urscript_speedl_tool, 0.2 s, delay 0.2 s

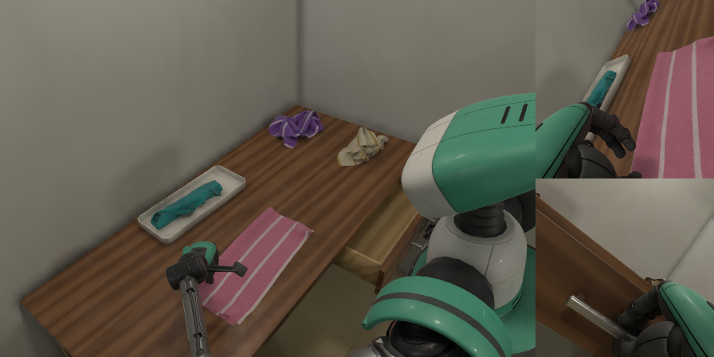R 491 1019 954, -57 69 45, -54 -73 42, 0, tips 15 41 124, 24 54 126, 6 52 124, -10 43 56, -22 42 51. L -170 821 667, -1 98 18, 0 18 -98, 22, tips 15 -28 124, 24 -66 125, 6 -66 126, -10 -40 66, -21 -39 60. Base. Camera 1708, -2 62 78, 100 4 0

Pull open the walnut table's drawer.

speedl(in_tool([0.001, -0.029, -0.030, 0.00, 0.00, 0.00]), a=5) # right
rq_move(255) # right
set_thumb([0.000, 0.000, 0.000]) # right
set_index([0.000, 0.000, 0.000]) # right
set_middle([0.000, 0.000, 0.000]) # right
set_ring([0.000, 0.000, 0.000]) # right
set_little([0.000, 0.000, 0.000]) # right
speedl(in_tool([0.000, 0.000, 0.000, 0.00, 0.00, 0.00]), a=5) # left
rq_move(196) # left
set_thumb([0.000, 0.000, 0.000]) # left
set_index([0.000, 0.000, 0.000]) # left
set_middle([0.000, 0.000, 0.000]) # left
set_ring([0.000, 0.000, 0.000]) # left
set_little([0.000, 0.000, 0.000]) # left
set_base([0.000, 0.000, 0.00])
